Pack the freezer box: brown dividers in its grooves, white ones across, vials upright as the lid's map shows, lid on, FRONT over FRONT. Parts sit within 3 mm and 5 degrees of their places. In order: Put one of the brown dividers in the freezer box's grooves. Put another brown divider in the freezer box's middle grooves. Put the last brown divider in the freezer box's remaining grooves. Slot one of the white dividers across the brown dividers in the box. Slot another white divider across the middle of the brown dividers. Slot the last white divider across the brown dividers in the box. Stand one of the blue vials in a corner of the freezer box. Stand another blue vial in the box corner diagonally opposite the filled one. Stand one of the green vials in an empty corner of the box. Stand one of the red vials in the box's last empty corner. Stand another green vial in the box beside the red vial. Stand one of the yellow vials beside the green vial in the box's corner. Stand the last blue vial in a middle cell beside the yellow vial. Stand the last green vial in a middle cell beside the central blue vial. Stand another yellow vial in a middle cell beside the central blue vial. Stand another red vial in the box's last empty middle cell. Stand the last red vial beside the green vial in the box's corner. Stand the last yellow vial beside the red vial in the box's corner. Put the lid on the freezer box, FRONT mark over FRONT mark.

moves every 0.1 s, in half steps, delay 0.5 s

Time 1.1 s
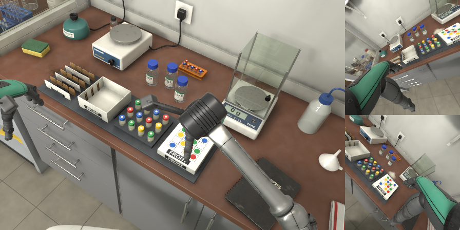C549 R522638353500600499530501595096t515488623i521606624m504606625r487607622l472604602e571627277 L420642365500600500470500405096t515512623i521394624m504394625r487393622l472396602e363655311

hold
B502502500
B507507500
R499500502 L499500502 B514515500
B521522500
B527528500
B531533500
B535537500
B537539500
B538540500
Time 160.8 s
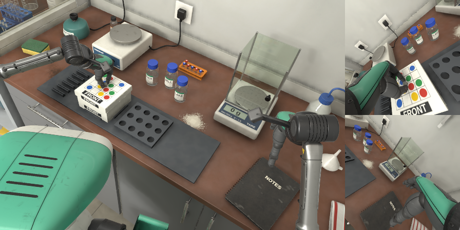C549 R574645358500600500529500596096t515488623i521606624m504606625r487607622l472604602e571662282 L454680439499600498452498412002t515466624i516442626m507455564r490458557l478458552e365652389

L501506498
hold
hold
Lt502494498i501505498
L500500500500498500500t500498500i500502500
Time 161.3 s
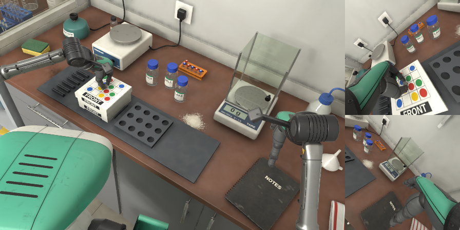C549 R574645358500600500529500596096t515488623i521606624m504606625r487607622l472604602e571662282 L454682439499600497453497412002t515466624i516442626m507455564r490458557l478458552e365653389

L500500500500496500500t500501500i500499500
L500500500500496500500t500501500i500499500
L498500496t500502500i500498500
L497498494t500502500i499497500
L495498493503500499500t500505500i499493500m500500502r500500501l500501501
L495498493t500510500i499488499m500501505r500500502l501502503
L495498493t500514500i500482499m500500504r500501506l500501502
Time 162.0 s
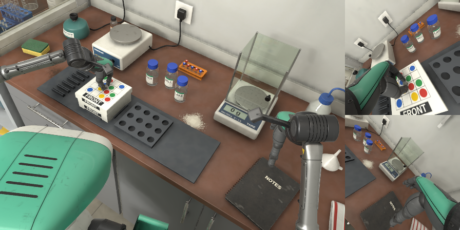C549 R574645358500600500529500596096t515488623i521606624m504606625r487607622l472604602e571662282 L454682439499600498455497411004t515467625i516441626m507455564r490458557l478458552e365653389

L497498494t500513500m499499504l501502503
L497500494501500498500i500493500m499500505r500501505l501502503
L497500494503500499500
L496504495i500501500m500501503l500500502e491498495
L499510497r500500501e493498496
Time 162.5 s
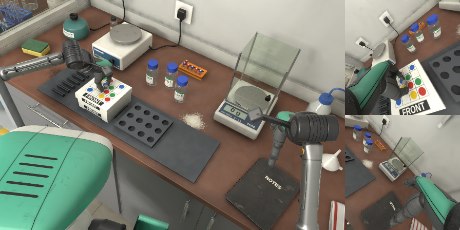C549 R574645358500600500529500596096t515488623i521606624m504606625r487607622l472604602e571662282 L454682438499600499455499411013t515473625i515433626m507456567r490458558l478460553e364653389

L500514500
L500516500l500499501
L499518502
L500520500i500500501
L500522500l500500501
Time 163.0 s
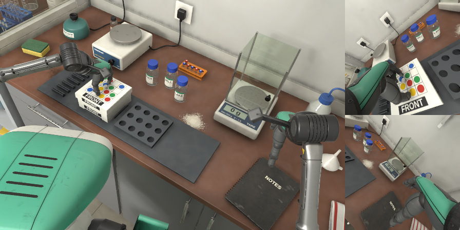C549 R574645358500600500529500596096t515488623i521606624m504606625r487607622l472604602e571662282 L453682436500600500455500411032t515485625i515420625m506456573r490460565l479462558e362653388

L497524501t500500499
L499526502
L499528502
L499524502
hold
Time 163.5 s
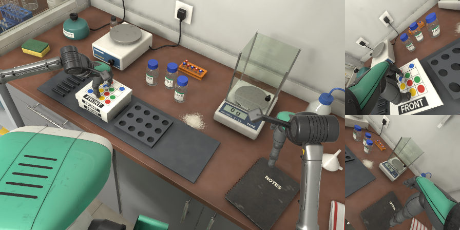C549 R574645358500600500529500596096t515488623i521606624m504606625r487607622l472604602e571662282 L453684436500600501455501411032t515486625i515421625m506456574r490460566l479461559e362653388

hold
L499508502t501503501i501497500
L499488502t501506501i501493500
L496456500t501507501i501493500
L488424500t500503500e507470492
